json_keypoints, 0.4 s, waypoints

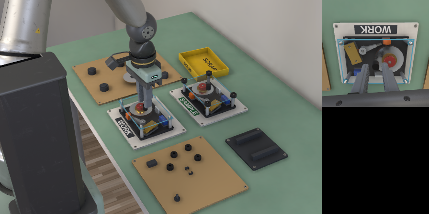R 202 -351 877, -1 0 -100, 100 8 -1, 23. Base. Camera -770 94 1657, 71 -36 -60, -46 -89 -2
{"arm": {"points": [202.9, -351.5, 997.3, 180.7, -352.9, 877.5, 223.1, -349.5, 877.2]}, "base": [0.0, 0.0, 0.000]}

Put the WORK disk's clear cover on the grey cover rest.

{"arm": {"points": [202.3, -351.7, 979.8, 180.6, -351.3, 859.9, 223.1, -351.2, 859.7]}}
